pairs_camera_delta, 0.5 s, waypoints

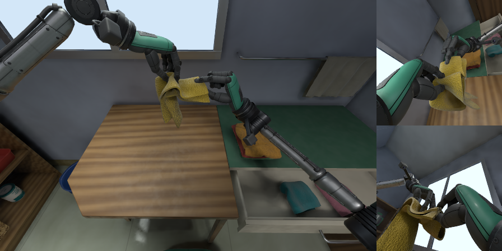R 30 -120 423, -95 -24 18, 5 -72 -69, 0, tips 16 36 124, 17 52 125, 7 45 63, -10 43 56, -22 42 51. L -51 -128 420, 20 62 76, -85 49 -17, 0, tips 16 -44 123, 29 -57 126, 3 -58 126, -12 -51 122, -28 -52 109. Base. Head 0 41. Camera 1376, 0 -71 -70

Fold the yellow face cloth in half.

R: position x=-10 y=+0 z=-1 rotation rx=+0.6 ry=+10.1 rz=-9.2 thumb thumb_x=+4 thumb_y=+37 thumb_z=-19 index index_x=+7 index_y=-32 index_z=-19 middle middle_x=+0 middle_y=+0 middle_z=+0 ring ring_x=+0 ring_y=+0 ring_z=+0 little little_x=+1 little_y=-1 little_z=+1 | L: position x=-9 y=+20 z=+20 rotation rx=+1.4 ry=+2.0 rz=-1.4 thumb thumb_x=+5 thumb_y=-30 thumb_z=-17 index index_x=-9 index_y=+19 index_z=-8 middle middle_x=+1 middle_y=+11 middle_z=-6 ring ring_x=+0 ring_y=+0 ring_z=+0 little little_x=+0 little_y=+0 little_z=+0 | base forward=+0 left=+0 turn_left=+0.0 | head pan=-0.1 tilt=+0.0
